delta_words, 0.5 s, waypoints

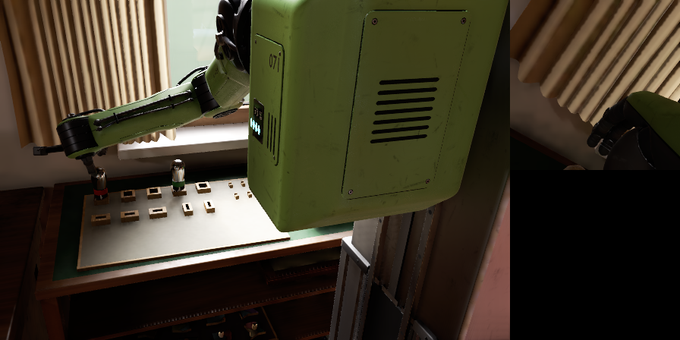R -376 441 962, -6 90 43, -16 -44 89, 48, tips 15 15 125, 24 78 125, 6 78 125, -10 40 66. Base. Camera 569, 1 43 91, 100 -3 0

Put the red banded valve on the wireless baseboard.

R left 1 down 21 away 7 tipnear 2 ccw 1 open 1t500501500i500501500m500500500r500500500 B500500500
